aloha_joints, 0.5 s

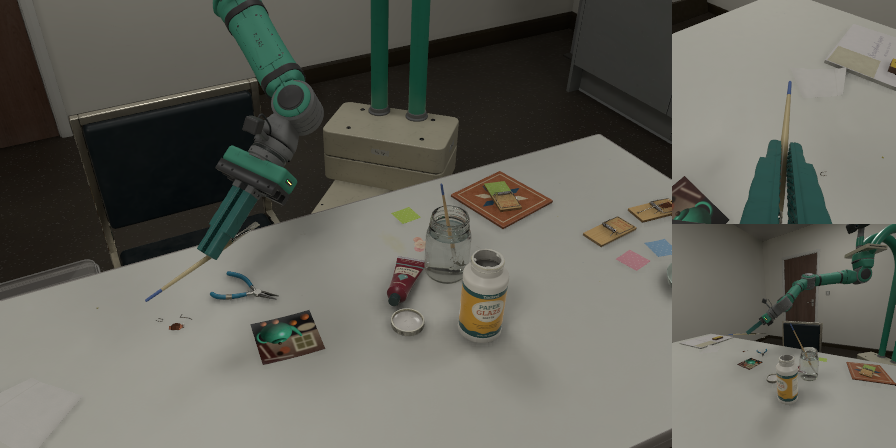R joints 12 87 -117 63 37 -59 100, 962 115 150, 78 -26 -57, -31 -95 1, 7. Camera 1671 637 823, -74 -31 -60, -37 93 -4
[0.214, 1.525, -2.033, 1.107, 0.654, -1.026, 1.738, 0.06]

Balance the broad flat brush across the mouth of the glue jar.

[0.054, 1.552, -1.987, 0.979, 0.733, -0.964, 1.601, 0.00]
